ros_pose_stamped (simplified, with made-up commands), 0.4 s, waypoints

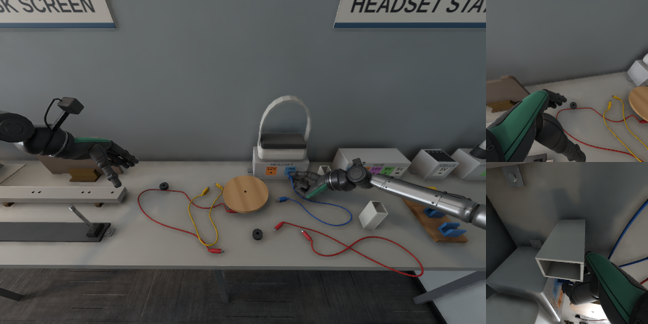R 603 -183 46, 64 76 -7, -11 1 -99, 0, tips 13 43 122, 15 62 127, 6 45 63, -10 43 56, -22 41 51. L 490 319 177, -12 -49 -87, -96 -18 23, 96, tips 15 12 123, 21 -106 124, 4 -106 125, -13 -107 122, -28 -104 102. Base. Head 0 35. Camera 135 -1 521, 75 0 -66, 0 -100 0
right_pose: {position: {x: 0.6030, y: -0.1825, z: 0.0462}, orientation: {x: -0.673, y: 0.282, z: -0.203, w: 0.653}}
right_gripper: {position: 0.0000}
right_thumb: {thumb_x: 0.0125, thumb_y: 0.0426, thumb_z: 0.1222}
right_index: {index_x: 0.0152, index_y: 0.0625, index_z: 0.1268}
right_middle: {middle_x: 0.0063, middle_y: 0.0451, middle_z: 0.0625}
right_ring: {ring_x: -0.0100, ring_y: 0.0426, ring_z: 0.0561}
right_little: {little_x: -0.0216, little_y: 0.0413, little_z: 0.0514}
left_pose: {position: {x: 0.4896, y: 0.3186, z: 0.1774}, orientation: {x: 0.761, y: -0.595, z: 0.107, w: 0.236}}
left_gripper: {position: 0.0960}
left_thumb: {thumb_x: 0.0151, thumb_y: 0.0120, thumb_z: 0.1231}
left_index: {index_x: 0.0211, index_y: -0.1057, index_z: 0.1242}
left_middle: {middle_x: 0.0040, middle_y: -0.1062, middle_z: 0.1253}
left_ring: {ring_x: -0.0125, ring_y: -0.1069, ring_z: 0.1215}
left_little: {little_x: -0.0281, little_y: -0.1044, little_z: 0.1022}
base: {forward: 0.0000, left: 0.0000, turn_left: 0.000}
head: {pan: 0.001, tilt: 0.612}

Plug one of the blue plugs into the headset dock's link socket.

right_pose: {position: {x: 0.6027, y: -0.1785, z: 0.0508}, orientation: {x: -0.669, y: 0.278, z: -0.208, w: 0.658}}
right_thumb: {thumb_x: 0.0180, thumb_y: 0.0674, thumb_z: 0.1103}
right_index: {index_x: 0.0222, index_y: 0.0233, index_z: 0.1088}
right_middle: {middle_x: 0.0063, middle_y: 0.0449, middle_z: 0.0622}
right_ring: {ring_x: -0.0105, ring_y: 0.0421, ring_z: 0.0565}
right_little: {little_x: -0.0212, little_y: 0.0413, little_z: 0.0513}
left_pose: {position: {x: 0.4900, y: 0.3194, z: 0.1768}, orientation: {x: 0.761, y: -0.595, z: 0.107, w: 0.236}}
base: {forward: -0.0001, left: 0.0000, turn_left: 0.000}
